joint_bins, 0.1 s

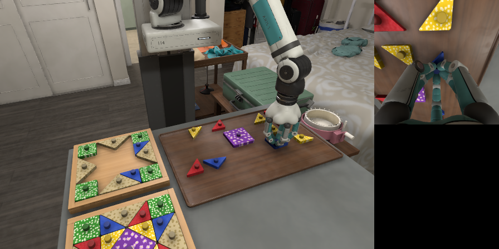R joints -25 57 85 0 38 75, 604 256 33, 0 0 -100, 65 -76 0, 13, tips 0 -15 147, 15 -5 147, 8 12 147, -8 12 147, -13 -4 147. Torso joints 712. Base. Camera 1124 -172 537, -80 18 -58, 25 97 -4

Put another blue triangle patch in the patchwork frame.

128 128 128 128 128 128 0 128 128 128 129 128 128 128 128 128 128 128 128 128 128 128 128 128 128 128
